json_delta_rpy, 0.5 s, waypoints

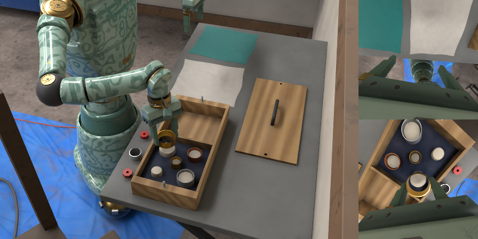R 528 -358 101, 17 -11 -98, -53 -85 0, 57. L 383 153 207, 0 -1 -100, 1 -100 1, 110. Base. Camera 951 -1083 952, -34 65 -68, 89 45 -1

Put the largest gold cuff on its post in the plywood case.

{"right": {"position": {"x": 1.9, "y": 1.8, "z": -2.1}, "rotation": {"roll": 0.2, "pitch": -0.4, "yaw": -1.0}, "grip": 0.45}, "left": {"position": {"x": -0.3, "y": -0.2, "z": 0.1}}, "base": {"forward": 0.0, "left": 0.1, "turn_left": 0.0}}
